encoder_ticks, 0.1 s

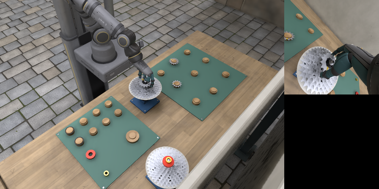R joints -63 -26 -66 133 -42 27 26, 429 -34 148, -1 3 -100, 100 -1 -1, 44, tips 13 0 105, 12 77 106, 5 37 58. Torso joints 503. Base. Camera 915 -550 892, -45 46 -77, 70 71 1
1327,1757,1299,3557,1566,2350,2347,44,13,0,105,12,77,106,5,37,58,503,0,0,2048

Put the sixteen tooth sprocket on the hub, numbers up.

1357,1793,1341,3565,1541,2341,2378,29,13,4,104,13,73,105,5,37,58,503,0,0,2048
